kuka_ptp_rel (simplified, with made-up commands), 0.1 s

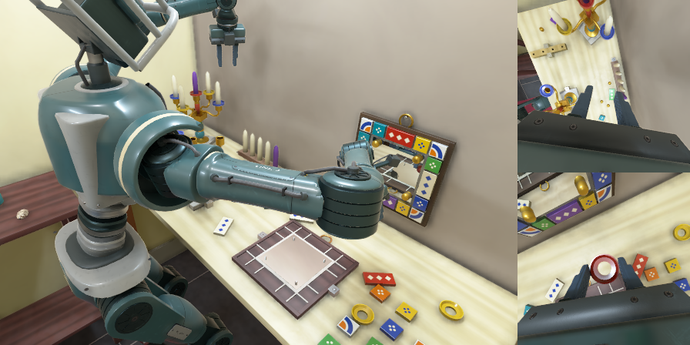R joints 106 71 -119 106 -110 59 53, 505 -390 159, 42 -9 -90, -20 -98 0, 51. L joints 124 33 -103 76 104 -106 -77, 522 237 419, 10 19 -98, 89 -45 0, 39. Torso joints 404. Base. Camera -180 -712 707, 57 63 -53, 75 -66 1

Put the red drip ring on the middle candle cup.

R: PTP_REL {A1 0.77, A2 -0.19, A3 1.32, A4 3.54, A5 0.92, A6 1.47, A7 -0.99}
R: GRIP(48.1)
